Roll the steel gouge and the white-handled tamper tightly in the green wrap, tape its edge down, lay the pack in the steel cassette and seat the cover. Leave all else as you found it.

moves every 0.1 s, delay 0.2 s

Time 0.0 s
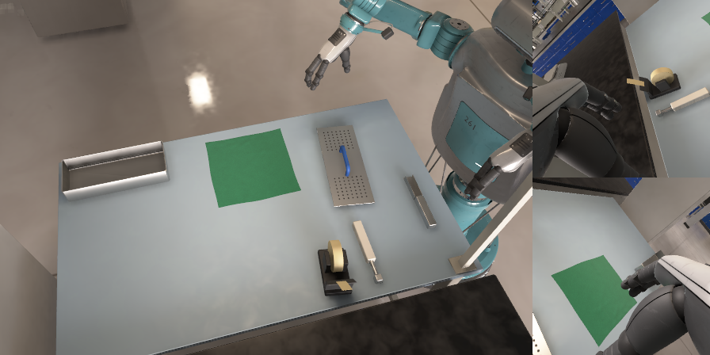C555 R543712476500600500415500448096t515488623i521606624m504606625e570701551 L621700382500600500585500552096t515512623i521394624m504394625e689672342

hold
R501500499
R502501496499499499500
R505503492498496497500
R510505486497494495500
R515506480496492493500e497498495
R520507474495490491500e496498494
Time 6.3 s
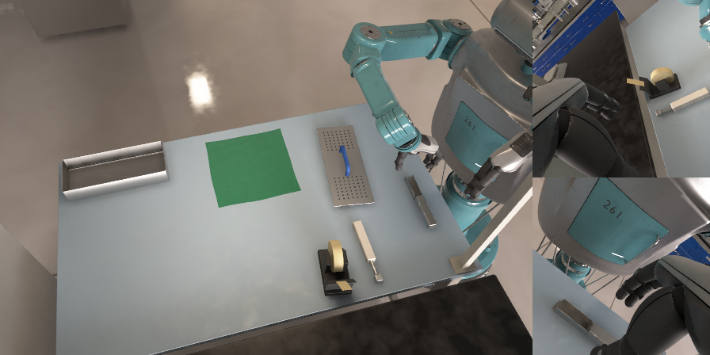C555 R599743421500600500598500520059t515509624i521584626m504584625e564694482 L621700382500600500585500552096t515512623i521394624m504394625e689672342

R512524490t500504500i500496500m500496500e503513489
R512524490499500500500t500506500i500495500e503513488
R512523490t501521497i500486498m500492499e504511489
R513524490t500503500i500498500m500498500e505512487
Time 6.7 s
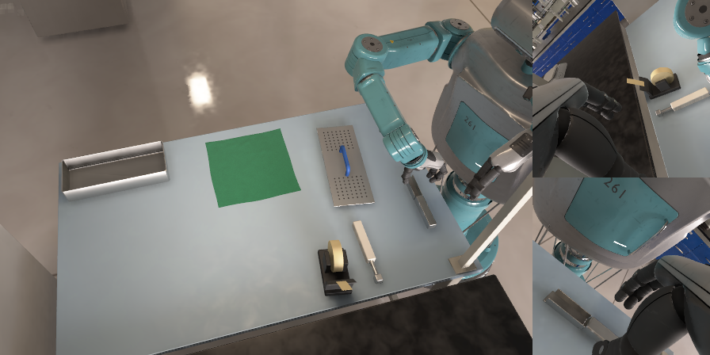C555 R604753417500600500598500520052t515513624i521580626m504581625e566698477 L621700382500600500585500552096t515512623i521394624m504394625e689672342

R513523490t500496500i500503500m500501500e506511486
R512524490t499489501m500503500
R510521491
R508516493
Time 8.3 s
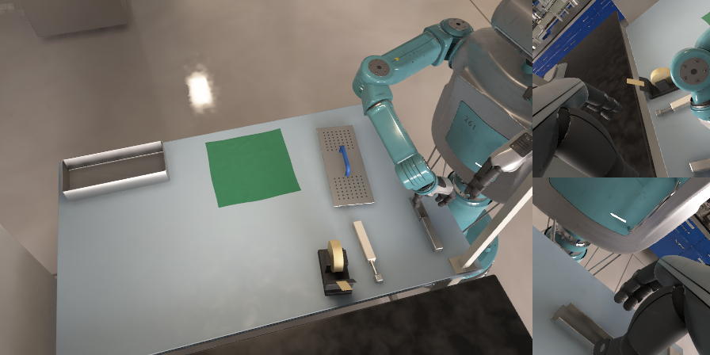C555 R612765406500600500598500520050t515514624i521579625m504580625e572706465 L621700382500600500585500552096t515512623i521394624m504394625e689672342

R501510474e520520478
R500510486
R500505494
hold
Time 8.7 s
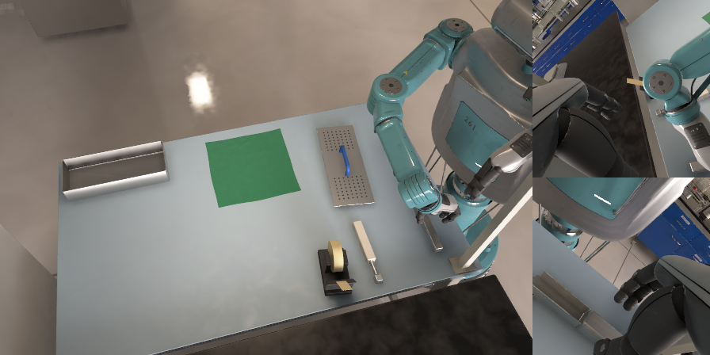C555 R612768395500600500598500519050t515514624i521579625m504580625e581713456 L621700382500600500585500552096t515512623i521394624m504394625e689672342

R500501500500500500500
hold
R500501500t500505500i500497500m500497500
R500504499t500506500i500495500m500496500
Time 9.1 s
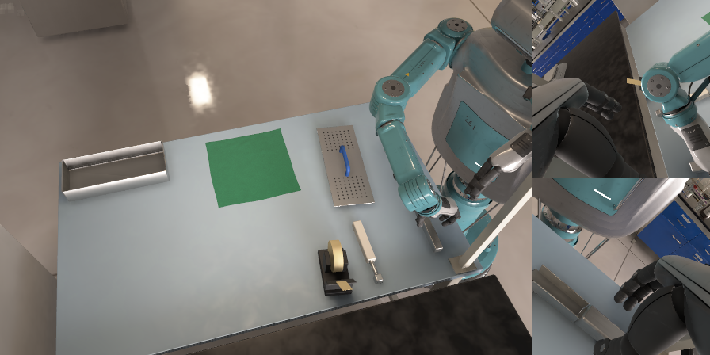C555 R612768395500600500598500519050t515514624i521579625m504580625e581714455 L621700382500600500585500552096t515512623i521394624m504394625e689672342

R500510498t500506500m500496500
R500516497t500505500i500495500m500496500e505516497
R500518496t500504500i500495500m500496500
R501515497500501500500t500504500i500495500m500496500
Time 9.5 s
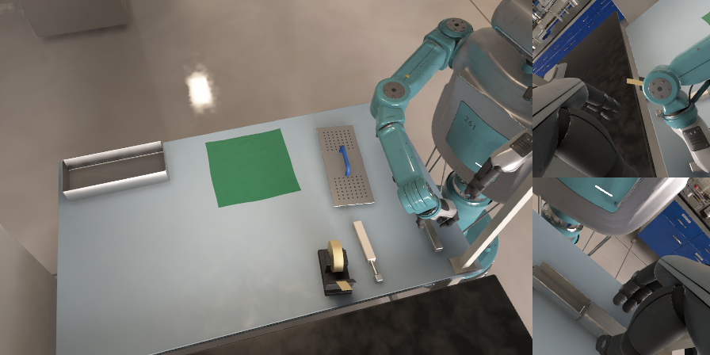C555 R612772394500600500598500519039t515520624i521574625m504575625e582717455 L621700382500600500585500552096t515512623i521394624m504394625e689672342

R501509498t500504500i500495500m500496500
R500504499t500504500i500495500m500496500
Rt500504500i500495500m500496500
Rt500504500i500495500m500496500
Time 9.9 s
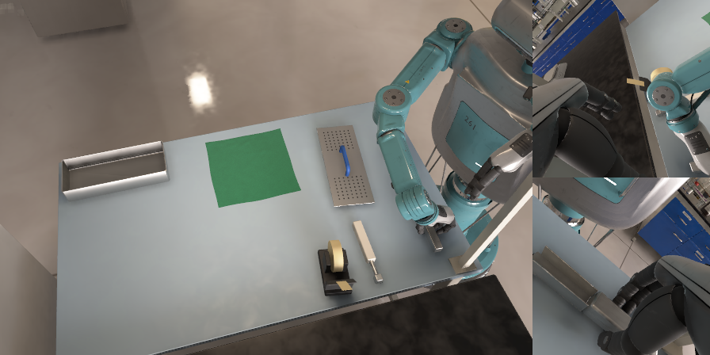C555 R613776393500600500598500519029t515525624i521568625m504570625e584720454 L621700382500600500585500552096t515512623i521394624m504394625e689672342

Rt500504500i500495500m500496500
Rt500504500i500501500m500496500
Rt500499500m500496501
Rt500499500m500496501
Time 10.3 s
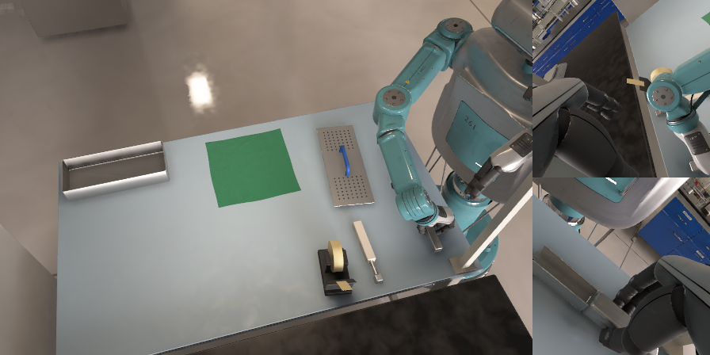C555 R613776393500600500598500519022t515528625i521565626m504566625e584720454 L621700382500600500585500552096t515512623i521394624m504394625e689672342

Rt500506498i500494499m500499499
Rt501516496i500489498m500497498
Rt502524492i499484495m500495496
Rm500494497
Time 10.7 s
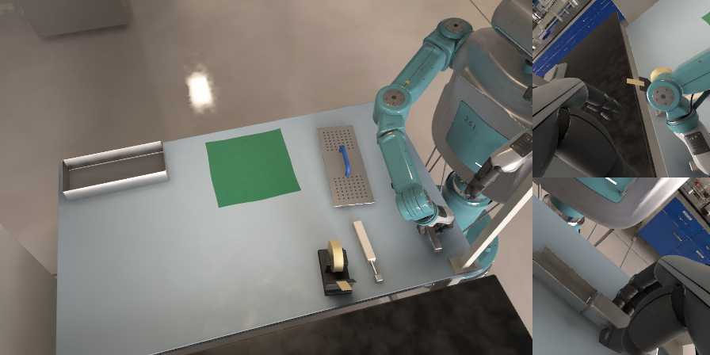C555 R612776393500600500598500519020t515529624i521564625m504565625e584720454 L621700382500600500585500552096t515512623i521394624m504394625e689672342

Ri499485495
Rm500493498
R500496500
R500490500
R500480500
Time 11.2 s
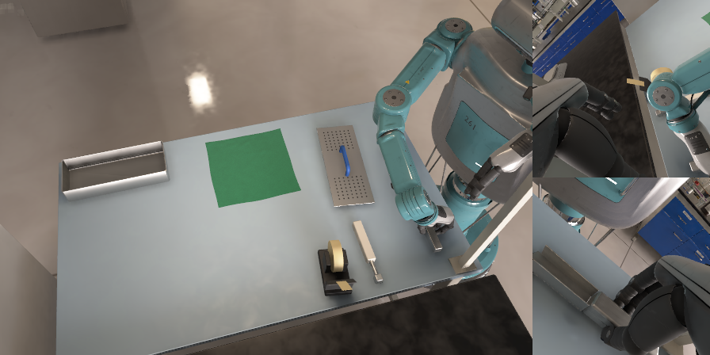C555 R612776393500600500598500519018t515530624i521563625m504564625e583720454 L621700382500600500585500552096t515512623i521394624m504394625e689672342

R500469500500501500500
R497466502500506500500
R493471503500513500500e484483514
R488480504500521500500e478487522
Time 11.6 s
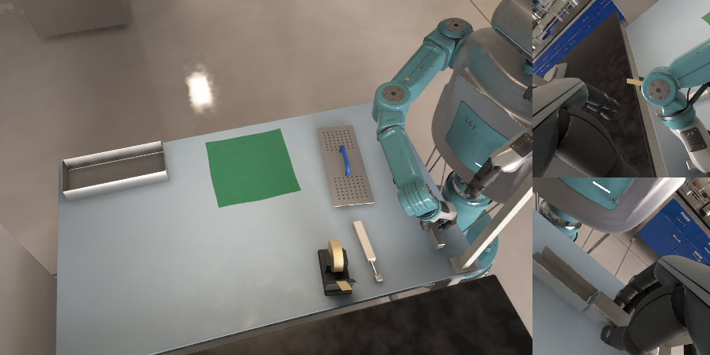C555 R612767393500600500599500517018t515530624i521564625m504564625e581715455 L621700382500600500585500552096t515512623i521394624m504394625e689672342

R485488505501527500500e475492529
R483492506500531499500e474494533
R483493507500532499500e476492535
R483493507500532500500e479490536
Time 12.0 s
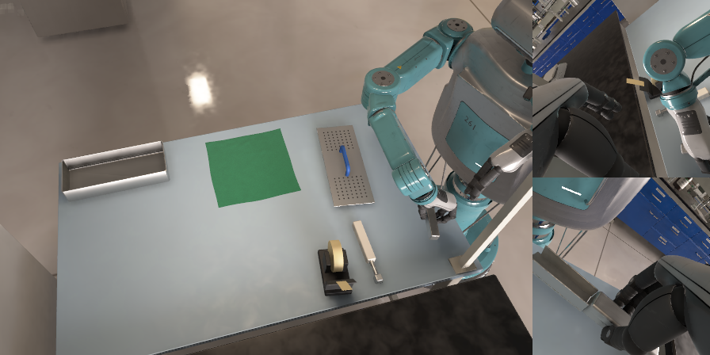C555 R607759395500600501599501485018t515530624i521564625m504564625e571710466 L621700382500600500585500552096t515512623i521394624m504394625e689672342

R483493507500532500500e483488533
R482493506500533499500e486484531
R483492506500533499500
R483493507500532500500
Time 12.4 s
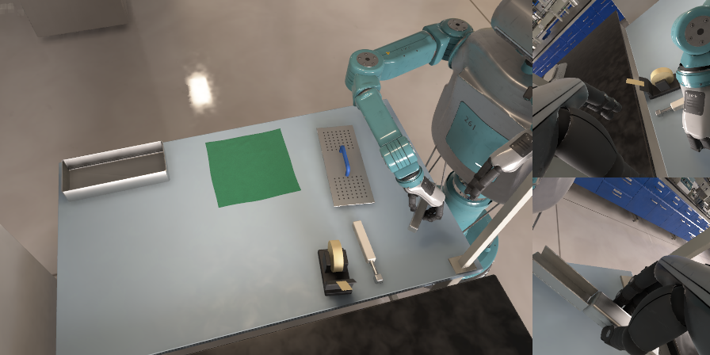C555 R600756398500600500581500442018t515530624i521564625m504564625e564705480 L621700382500600500585500552096t515512623i521394624m504394625e689672342

R483493506500532500500
R483493506500532500500e499472519
R483493507500533500500e502469516
R483493507500533500500e504469514
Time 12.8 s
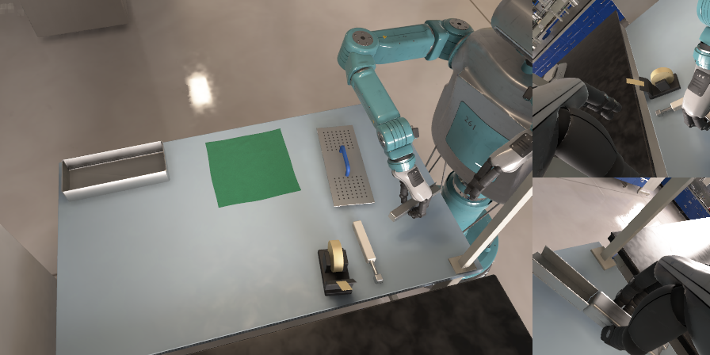C555 R593754400500600500546500411018t515530624i521564625m504564625e561695490 L621700382500600500585500552096t515512623i521394624m504394625e689672342

R483493506500532499500e505474510
R483492506500532499500e506477507
R483493506500533500500
R483493506500533500500
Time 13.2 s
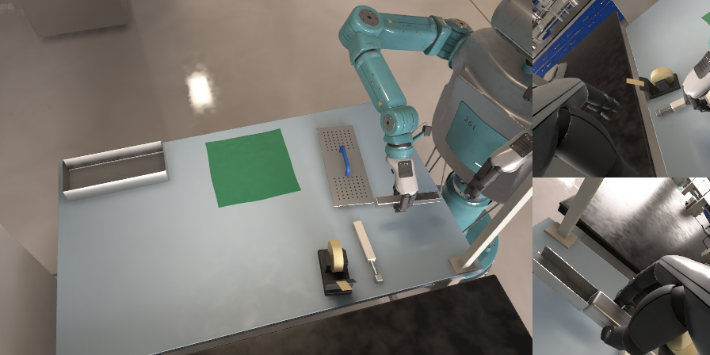C555 R586751403501600500502500400018t515530624i521564625m504564625e563684494 L621700382500600500585500552096t515512623i521394624m504394625e689672342

R483493506500533500500
R483493506500533500500
R484493506500533500500e508487491
R484493506500532500500e509487489
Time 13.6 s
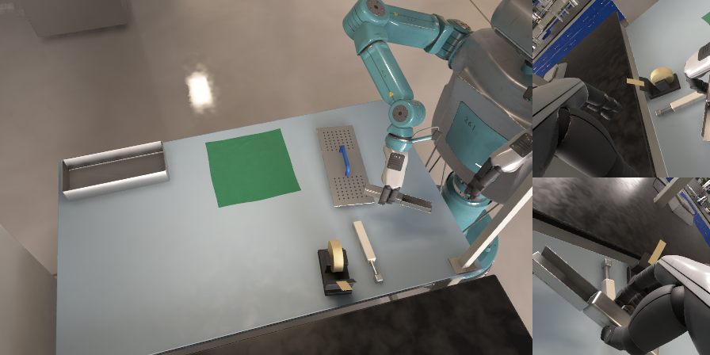C555 R578748405500600500456500410018t515530624i521564625m504564625e565679494 L621700382500600500585500552096t515512623i521394624m504394625e689672342

R484493506500531500500e508490489
R487495505500525500500e507493489
R491496503500517501500
R496497502501509501500
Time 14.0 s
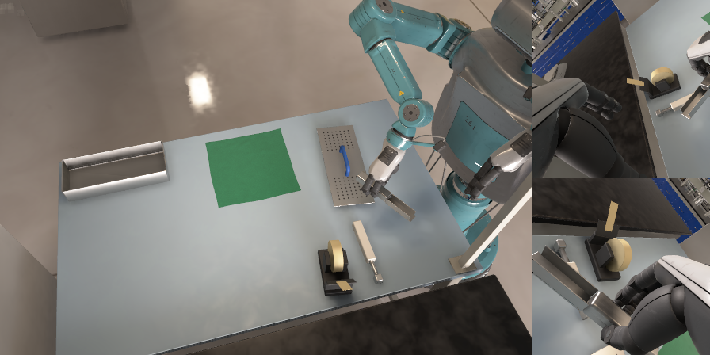C555 R572746408501600499421500439018t515530624i521564625m504564625e569675490 L621700382500600500585500552096t515512623i521394624m504394625e689672342

R498499501501504500500
R499500500500501500500
R500500500
hold
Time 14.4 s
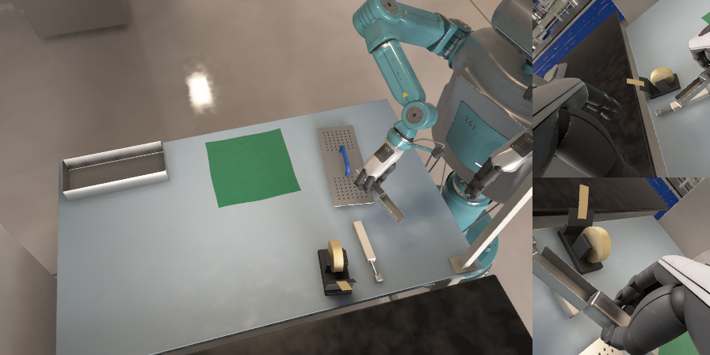C555 R570745408500600500414500449018t515530624i521564625m504564625e569674488 L621700382500600500585500552096t515512623i521394624m504394625e689672342

hold
B498496502
B494489506
B489482510
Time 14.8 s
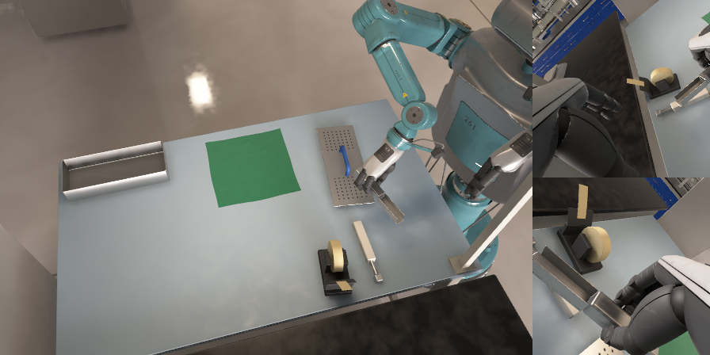C555 R570745408500600500414500449018t515530624i521564625m504564625e569674489 L621700382500600500585500552096t515512623i521394624m504394625e690672343

B485475514
B482468517
B479462520
B476456523
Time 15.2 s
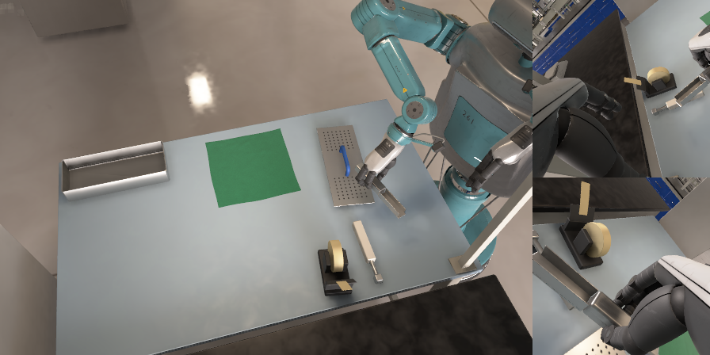C555 R572745415500600500416500446018t515530624i521564625m504564625e568674496 L624700390500600500583500555096t515512623i521394624m504394625e694672355

B474451526
B472447529
B470444531
B468442532
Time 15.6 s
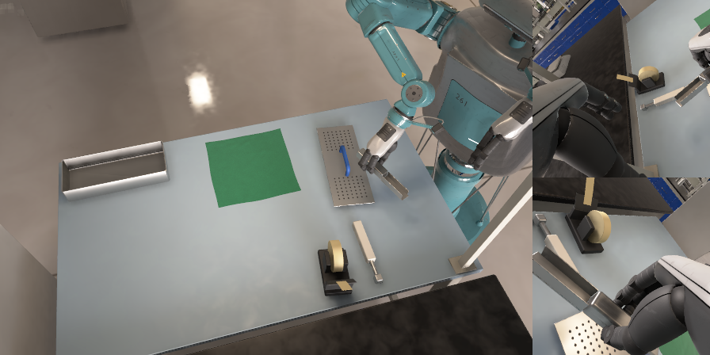C555 R575745429500600500420500440018t515530624i521564625m504564625e565674510 L629700408500600500579500561096t515512623i521394624m504394625e702672380

B467440532
Rt502520493i499484494m501492496 B466438533
B467438534
B467439533
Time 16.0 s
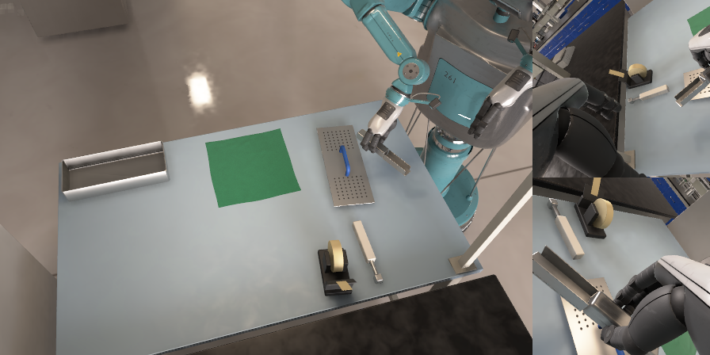C555 R577745448500600500426500432018t515530624i521564625m504564625e560674528 L633700432500600500573500569096t515512623i521394624m504394625e709672411

B468440532
B469442531
B471446529
B473450527
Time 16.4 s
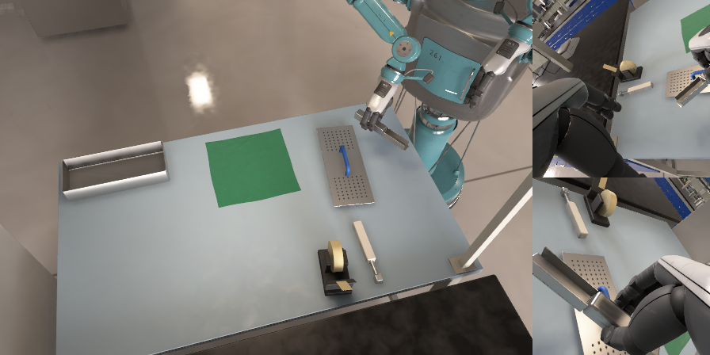C555 R578745467500600500434500425018t515530624i520563625m505563624e553674545 L635700458500600500566500576096t515512623i521394624m504394625e712672444

Ri500485495m500494498 B475455525
B478461522
B481466518
B484472515
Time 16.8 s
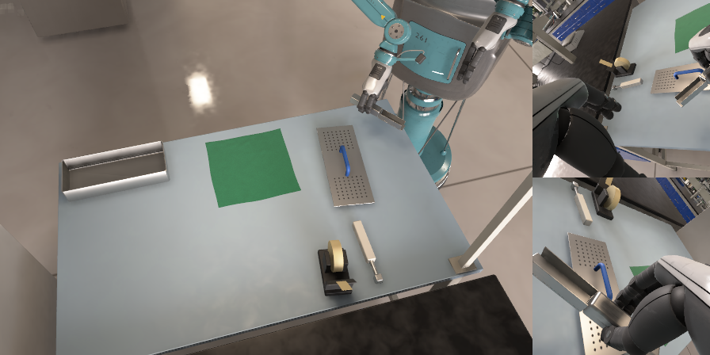C555 R577745483500600500440500420018t515530624i520563625m504564624e546674558 L634700478500600500559500581096t515512623i521394624m504394625e713672469

B488479511
B492487507
B497494504
B500497502
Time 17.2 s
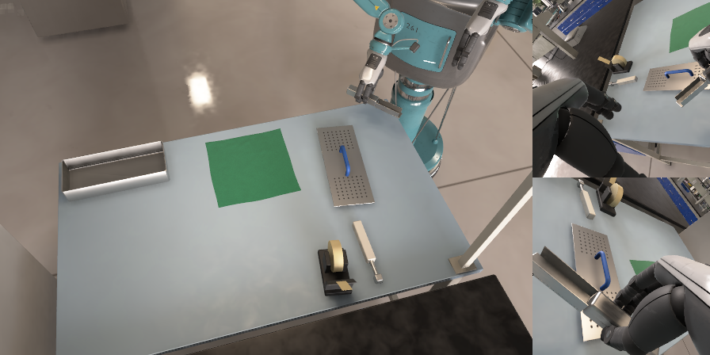C555 R576745491500600499443500418018t515530624i521563625m504564625e542674564 L633700489500600500556500583096t515512623i521394624m504394625e712672481

B504495502
B507489503
B510483506
B513478508
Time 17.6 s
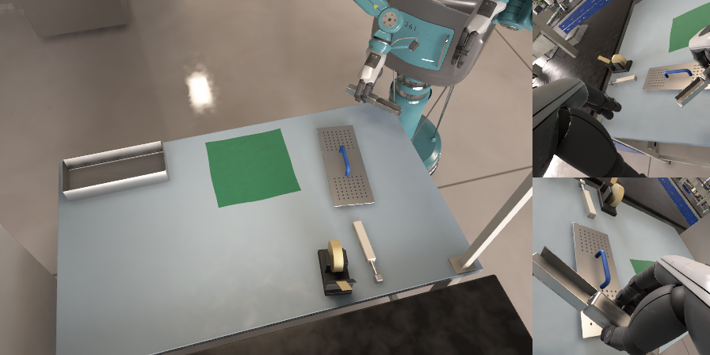C555 R575745491500600500444500417018t515530624i521563625m504564625e540674563 L633700489500600500555500583096t515512623i521394624m504394625e710672482

B516474510
B519469511
B521464513
B524460515
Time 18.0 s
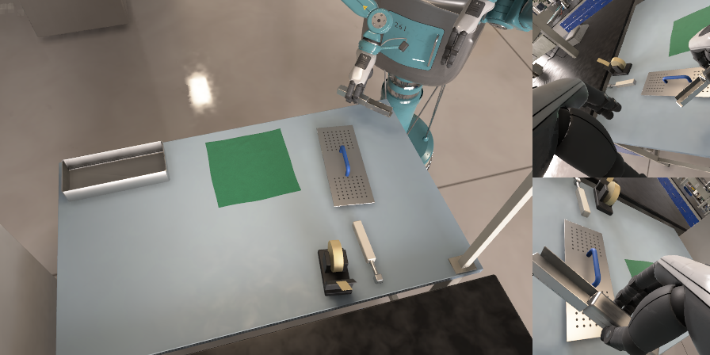C555 R566745489500600500446500416018t515530624i521563625m504564625e528674560 L624700489500600500553500585096t515512623i521394624m504394625e701672484

B527457517
B530453518
B531450518
B533447519
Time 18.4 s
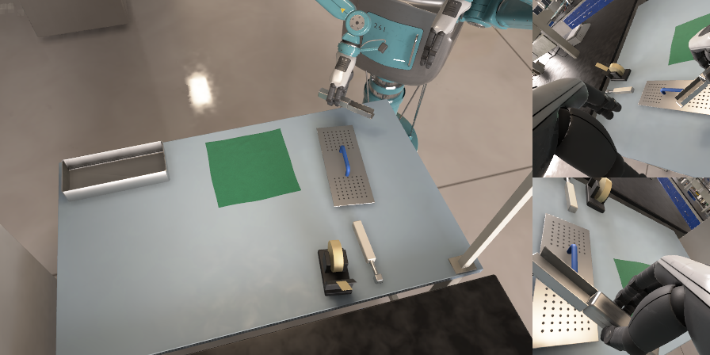C555 R550745486500600500450500413018t515530624i521563625m504564625e508674555 L608700488500600500549500587096t515512623i521394624m504394625e684672487

B535445521
B537442522
B538440522
B538439523
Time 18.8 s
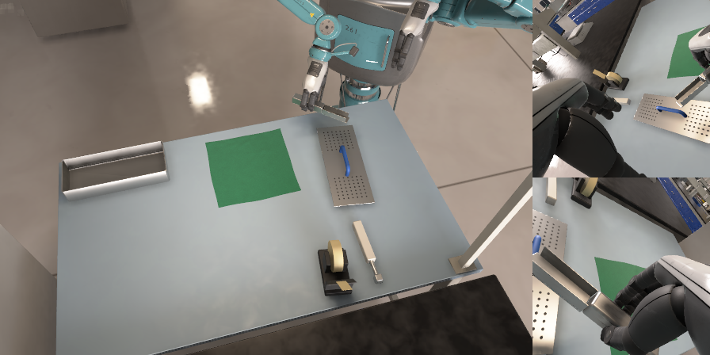C555 R529745480500600500455500411018t515530624i521563625m504564625e482674546 L587700486500600500544500590096t515512623i521394624m504394625e663672489

B538439523
B539438523
B540438523
B539439523
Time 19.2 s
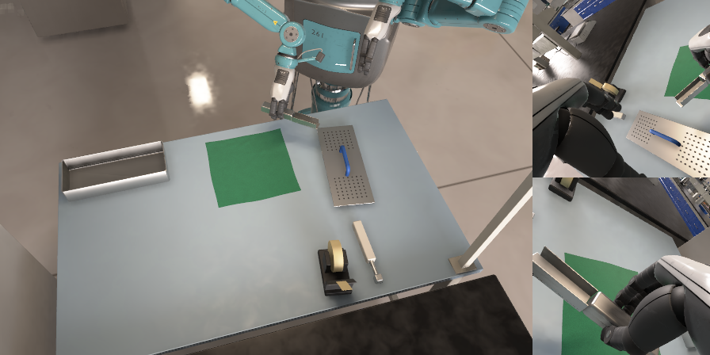C555 R506745472500600500462500408018t515530624i521563625m504564625e455674535 L563700482500600500537500593096t515512623i521394624m504394625e638672491

Rt503521494m500493497 B538440523
B537440523
B537442522
B535444521
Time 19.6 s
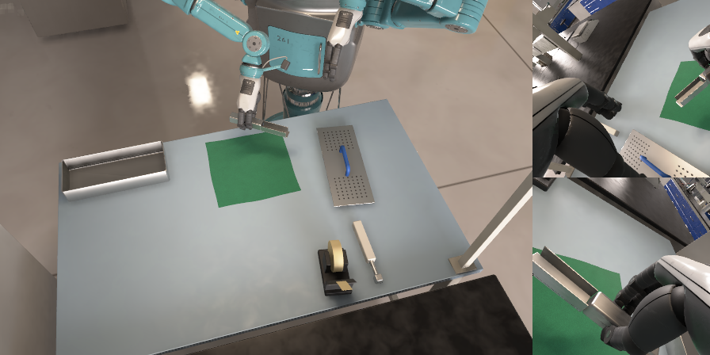C555 R483745463500600500468500405018t515530624i521563625m504564625e428674521 L540700476500600500531500595096t515512623i521394624m504394625e615672490

B534447520
B532450519
B529453517
B527456516
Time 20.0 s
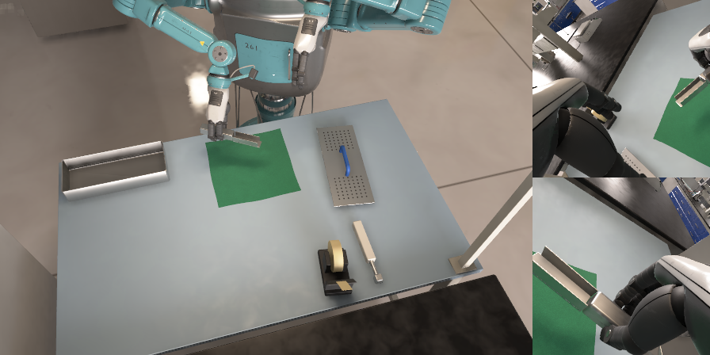C555 R464745452500600500474500403018t515530625i521563625m504564625e405674508 L519700470500600500525500597096t515512623i521394624m504394625e593672488

B525460515
B522464513
B519469512
B516474510
